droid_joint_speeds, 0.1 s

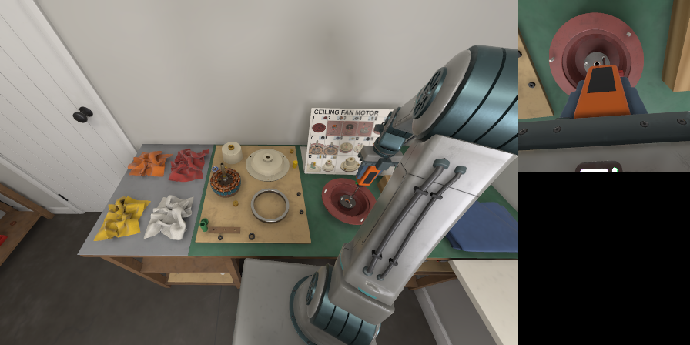R joints 20 19 -5 112 2 50 -29, 468 -182 185, 0 0 -100, 6 -100 0, 42. Torso joints 530. Base. Camera -1 158 717, 64 7 -77, 10 -99 0

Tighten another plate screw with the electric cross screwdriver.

[0.00, 0.00, 0.00, 0.00, 0.00, 0.00, 0.00, 0.71, 0.000, 0.000, 0.000, 0.00]
